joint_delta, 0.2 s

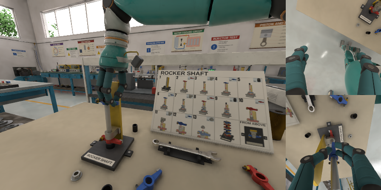R joints 97 11 -61 58 83 -92 -93, 498 122 187, -1 13 -99, -92 38 5, 5, tips 0 -11 144, 12 10 146, -12 12 146. L joints 90 115 -54 126 -58 102 -42, 271 381 343, 0 1 -100, 16 -99 -1, 126, tips 0 75 145, 12 -74 147, -12 -74 147. Torso joints 480. Base. Head 5 15. Camera 201 8 283, 96 8 -26, 9 -100 0

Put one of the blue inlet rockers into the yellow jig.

R474494489505483521499495t500528483i500478488m500477488 L500500500501500500500500 B500500500
